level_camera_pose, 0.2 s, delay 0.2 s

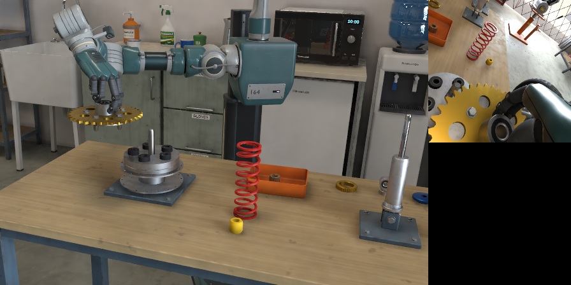R -260 307 1129, -1 100 -1, 78 0 -62, 38, tips 14 18 124, 23 71 125, 5 72 125, -10 43 56, -22 42 51. Camera 539, 1 33 94, 100 -3 0
R435577532499600499578500438038t500500500i500500500m500500500r500500500l500500500

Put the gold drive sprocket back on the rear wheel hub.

R458577539501600499579499439023t504545482i498477493m500477490l501499501
